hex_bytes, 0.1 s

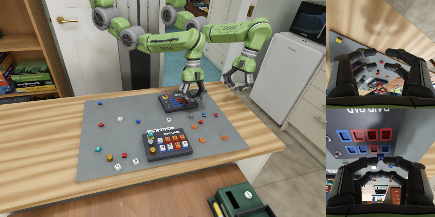R 153 486 666, 9 95 -30, 95 0 30, 9, tips 18 -11 131, 18 13 131, -18 6 130, -18 -5 130. L 343 447 717, -17 97 -17, 70 0 -72, 17, tips 18 17 131, 18 -16 130, -18 -16 130, -18 16 130. Base. Camera 546, 3 63 78, 100 -4 0

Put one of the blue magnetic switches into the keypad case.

81A82D8188068007F2FFF800800800800800800800800800800800800800800800800800800DCF800800800800800800800800800800800800800800800
